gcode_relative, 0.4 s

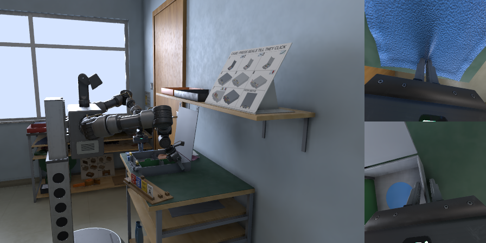R 584 -251 817, 53 -2 -85, -3 -100 0, 24. L 457 243 798, 0 0 -100, -100 6 0, 6. Base. Camera -53 -1699 1381, 40 90 -17, 91 -40 1

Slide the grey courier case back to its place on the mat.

T1 G91 G1 X-0.6 Y-0.3 Z0.0 A0.0 B0.0 C0.0 S0.0
T2 G91 G1 X0.0 Y0.0 Z0.0 A0.0 B0.0 C0.0 S7.6
